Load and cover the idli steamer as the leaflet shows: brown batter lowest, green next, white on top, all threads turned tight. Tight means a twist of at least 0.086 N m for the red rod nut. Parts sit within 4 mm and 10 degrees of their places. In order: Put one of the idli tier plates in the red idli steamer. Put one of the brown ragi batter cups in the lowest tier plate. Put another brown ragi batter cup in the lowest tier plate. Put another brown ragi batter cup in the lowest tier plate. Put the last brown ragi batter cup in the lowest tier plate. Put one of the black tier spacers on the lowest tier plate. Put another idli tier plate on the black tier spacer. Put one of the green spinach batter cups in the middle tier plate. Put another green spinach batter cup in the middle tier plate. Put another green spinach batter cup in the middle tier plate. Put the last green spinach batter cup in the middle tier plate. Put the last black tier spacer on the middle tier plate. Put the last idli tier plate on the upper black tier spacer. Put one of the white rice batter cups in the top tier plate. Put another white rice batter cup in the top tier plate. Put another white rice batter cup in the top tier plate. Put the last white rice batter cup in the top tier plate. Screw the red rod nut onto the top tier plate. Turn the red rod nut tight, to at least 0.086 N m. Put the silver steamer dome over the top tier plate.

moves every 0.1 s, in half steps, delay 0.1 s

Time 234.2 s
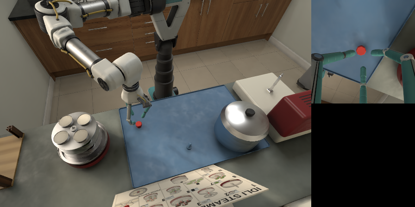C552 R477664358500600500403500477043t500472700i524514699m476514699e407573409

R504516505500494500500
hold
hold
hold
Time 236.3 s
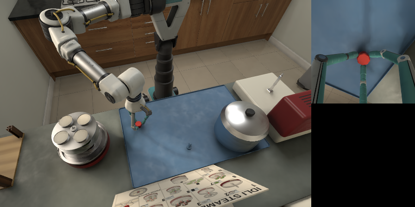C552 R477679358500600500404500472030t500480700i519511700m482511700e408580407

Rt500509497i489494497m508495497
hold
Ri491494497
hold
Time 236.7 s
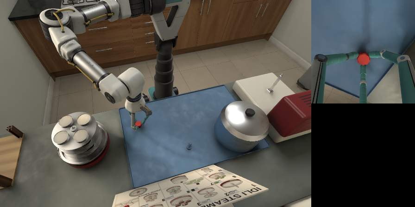C552 R477679358500600500404500472028t500481699i518511699m482510699e408580407

hold
R500484503
R500466503500498500500
R498436501500492500500
R494412500500484500500e483480517
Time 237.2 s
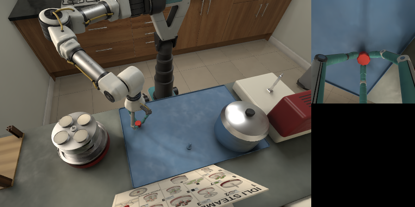C552 R477676358500600500404500471028t500481699i518511699m482510699e407579408

R485386495500472500500e479472524
R471372488500464500500e476474527
R450370480500458500500e474476531
R431374473500456500500i491493497m509495497
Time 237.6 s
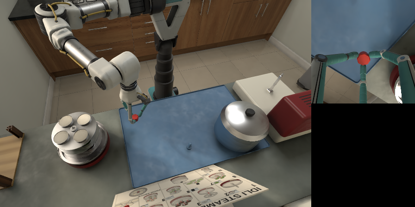C552 R474659357500600500410500457028t500481699i518511699m482510699e405575411

R412390466500454500500
R398402459500456500500i490493496m510495497
R385420454501458502500t500508498
R379430449500458503500i489493496
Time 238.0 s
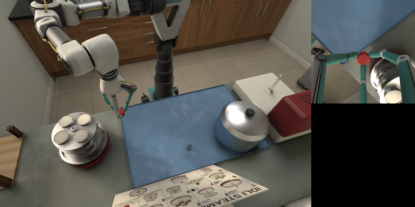C552 R460642351501600500423501437027t500481699i518511699m483510699e400574416

R374440448500460503500t500509498m511494497
R373444446498460501500
R370452446498458501500i488493496m511494496e497490505
R372462448498456501500i487492496m512494496
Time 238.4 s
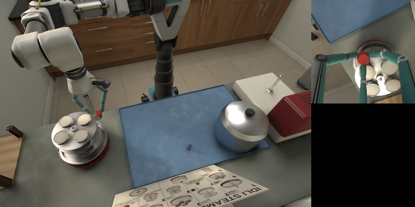C552 R440633342501600500438501421027t500481699i518511699m483511699e397574419

R384482453500456503500t500509497
R403500462500460503500
R434518476500466503500
R461526486498476501500
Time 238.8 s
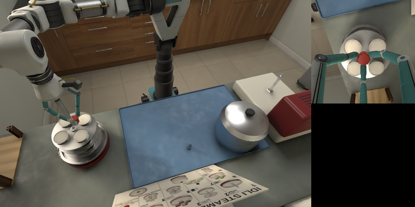C552 R422630334501600501458501409027t500481699i518511699m483511699e397573419

R482520495498486501500
hold
hold
hold
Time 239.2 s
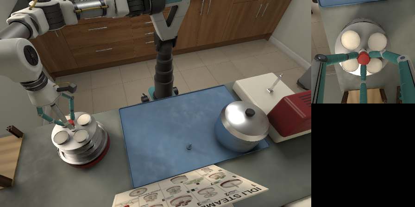C552 R418634333500600500466500406027t500481699i518511699m483511699e397574419

R501498504
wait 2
R502498506500496500500
R504500507500490500500
R504504507500484500500
R502506506500478500500
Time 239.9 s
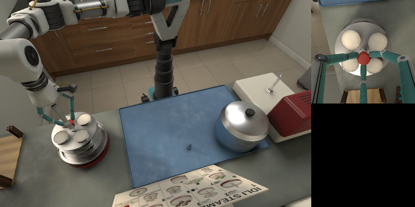C552 R418634333500600500468500405027t500481699i518511699m483511699e397574419

R502508506500474500500
R501510504500472500500
R503510503500474500500i487493496m511492496
R503508503500480500500
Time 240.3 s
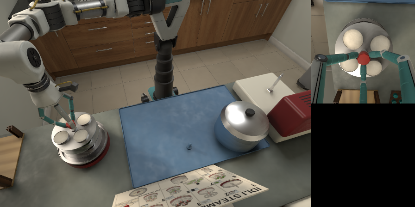C552 R418636333500600500480500402027t500481699i518511699m483511699e397575420

R503508503500488500500
R501506504t500505499i490494497m508495497
R501506504i491494497
R501506504m509496497
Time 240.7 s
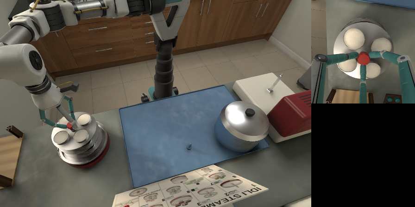C552 R419638333500600500489500401027t500481699i517511699m482510699e397575420

Ri491493497
R501496504t500507498i490492496m511495496
hold
Rm511495497
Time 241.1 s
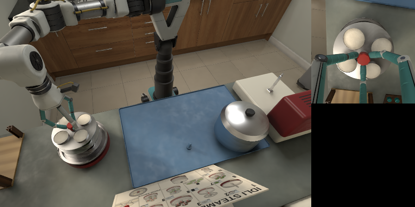C552 R418638333500600500489500401027t500481699i517511699m482511699e396576420

hold
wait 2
R503496503500504500500
R503498503498516501500
R503498503498554501500
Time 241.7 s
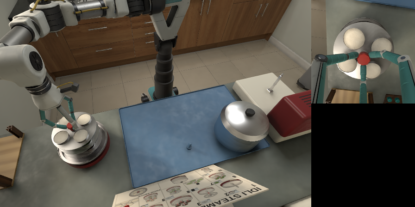C552 R418638333500600500488500401027t500481699i518511699m483511699e396575420

R503498503500594500500
R503498503500626500500
R501496502500640500500i488494496m510493497
R501496502500646500500t500509498i486493496m511493496e503500497
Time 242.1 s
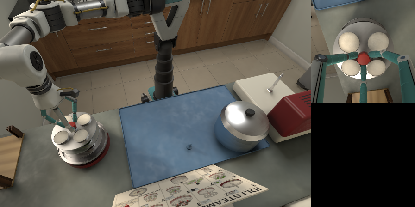C552 R419638333500600500450500413027t500481699i518510699m483511699e397576419

R503496503500648500500
R501498504498648501500
R501498504498648501500
R501498504498648501500e502496499
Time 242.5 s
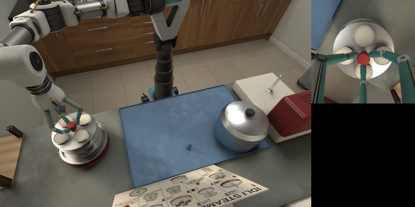C552 R419638333500600500403500475027t500481699i518511699m483510699e397576419

R501496504500650500500
R501496504500650500500
R501496504500650500500
R501496504500648500500
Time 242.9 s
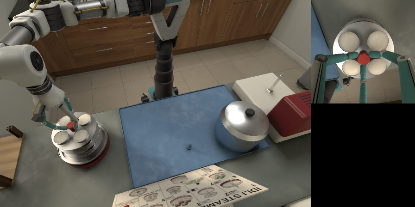C552 R419638333500600500415500553027t500481700i518510699m483510699e397575419

R501496504500648500500
R501496504500648500500e503498497
R501496504500650500500
R501496504500650500500
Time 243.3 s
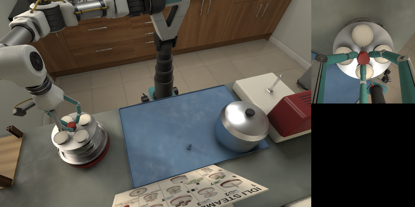C552 R419638333500600500480500598027t500481700i518510699m483510699e397576419

R502496506500650500500
R502496506500648500500e503496497
R502496506500648500500
R502496506500648500500
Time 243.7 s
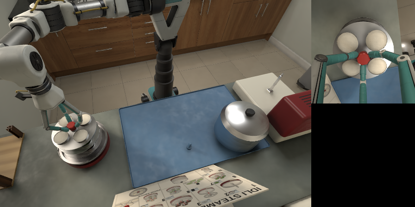C552 R418638333500600500557500582027t500480700i517510699m483510699e396576420

R501496504500648500500
R501496504500648500500
R503496503500650500500
R504496505500650500500e503498497
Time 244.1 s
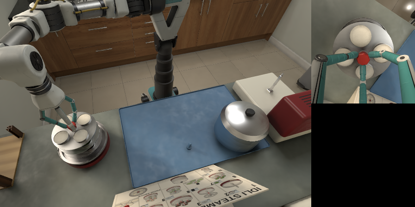C552 R418638333500600500599500515027t500481700i517510699m482510699e396575420

R504496505500650500500
R503496503500648500500
R503496503500640500500
R503496503499604498500
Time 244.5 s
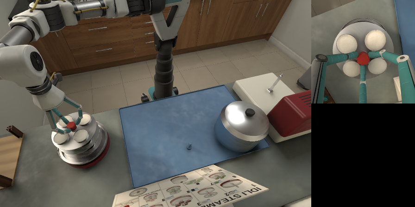C552 R418638333500600500579500439027t500481700i517510699m482510699e397575420

hold
hold
R501496504500508500500
hold
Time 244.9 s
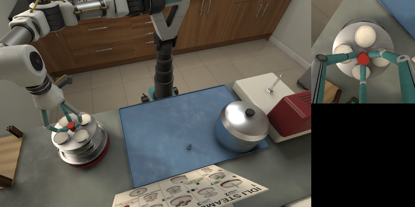C552 R418638333500600500545500411027t500481700i517510699m482510699e396575420

hold
R503496503500498500500t500507498i491495497m509496498
R503496503500490500500t500502499i497498499m503498499
R503496503500452500500t500499500i501500500m499500500e505494496
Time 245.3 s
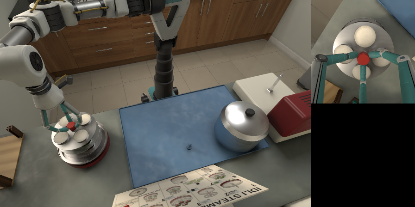C552 R418638333500600500544500410027t500481700i517511699m482510699e397575420

R503496503500410500500t500499500i501500500m499501500
R501496504500378500500t500498500i502501500m499502500
R501496504500362500500t500498500i502501500m499502500
R501498504500356500500t500494500i504502500m496503500
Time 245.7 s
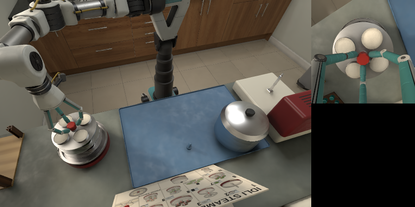C552 R419638333500600500580500440032t500478700i519512699m480511699e397575419

R503498503500354500500e503500497
R501498504500354500500i503501500m498501500
R503496503500352500500
R501496504500352500500
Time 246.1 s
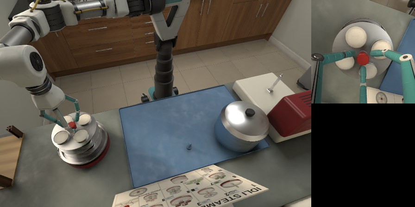C552 R419638333500600501599500515041t500473700i523513699m477514699e397575419

R501496504500352500500
R501498504500354500500e502500499
R503498503500354500500
R503496503499354498500
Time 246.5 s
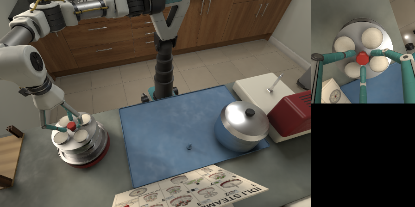C552 R418638333500600501558500581041t500473700i523513699m477514699e397575419

R503496503499352498500
R500496503500352500500
R500496503500352500500e503500497
R501496504500354500500
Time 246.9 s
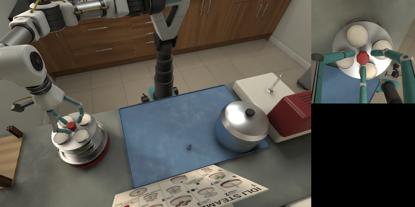C552 R418638333500600500482500598041t500473700i523513699m477514699e397576419

R503496503500354500500
R503498503500354500500
R501498504500352500500e502500499
R501498504500352500500
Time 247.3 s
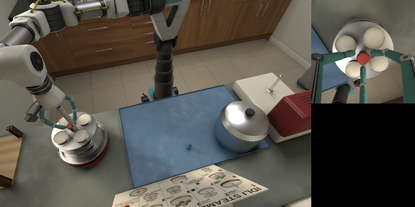C552 R419638333500600500417499556041t500473700i523513699m477514699e397576419

R501496504499352498500
R501496504499354498500
R503496503500354500500
R503496503500354500500e505498493
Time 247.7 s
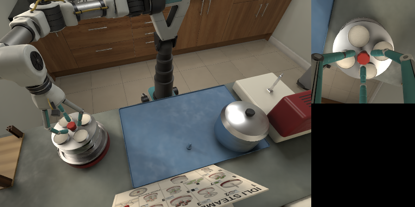C552 R418638333500600500402500479041t500473700i523513699m477514699e396576420

R503496503500354500500
R501498504500354500500
R501498504500358500500t500502499i499499500m501499500
R501498504500386500500t500505499i495497499m505497499
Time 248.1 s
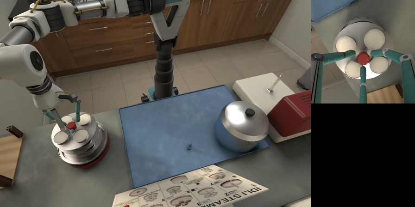C552 R419638333500600500447500415041t500473700i523513699m477514699e396576420

R503498503500420500500t500502500i499499500m501499500
R500498503500456500500t500503499i496498499m504498499
Rt500498501i502501501m498501501
R500496503500492500500
